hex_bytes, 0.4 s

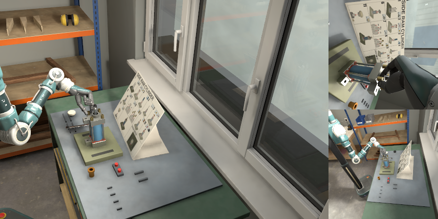R -311 918 1321, 36 73 -58, 85 -1 52, 3, tips 13 33 125, 16 56 124, 7 45 63, -10 42 56, -22 41 51. Base. Camera 1920, 3 56 83, 100 -6 0

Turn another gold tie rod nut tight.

8077FB7FE7DC7FA7C5EAB7EE77580F7F887781980080080D8017F880D800800800800800800
